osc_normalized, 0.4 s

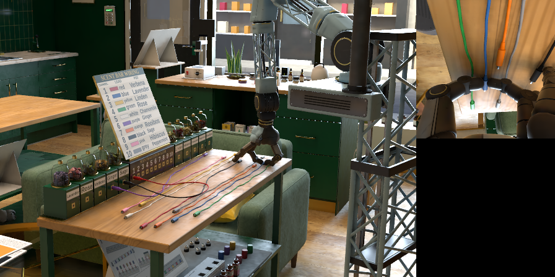R 530 -131 884, 13 -16 -98, 95 29 8, 5, tips 0 -15 156, 30 119 162, 0 13 160, -30 117 164. Base. Camera -1015 1937 1569, 65 -73 -22, -74 -67 2

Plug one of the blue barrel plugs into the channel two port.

[-0.002, 0.000, 0.132, 0.000, 0.000, 0.000, 1.00, 0.000, 0.018, -0.005, 0.000, -0.035, 0.026, 0.000, -0.026, -0.013, 0.000, -0.045, 0.026, 0.000, 0.000, 0.000]
